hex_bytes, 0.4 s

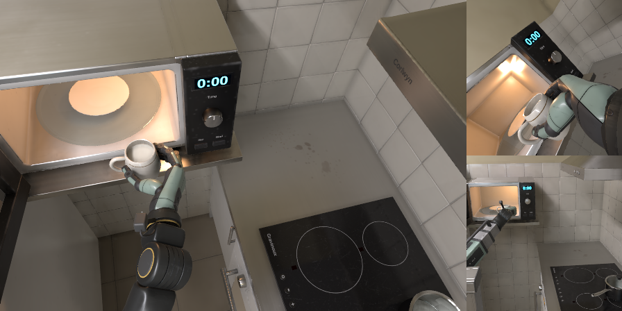R -135 594 383, -71 16 69, 70 0 72, 60, tips 15 9 124, 21 83 125, 4 84 125, -13 86 122. Camera 1045, 7 83 56, 100 -8 0

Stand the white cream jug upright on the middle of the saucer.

9A1884C1B7C67F98298848028137FF8007F28027FE7F4800800800800
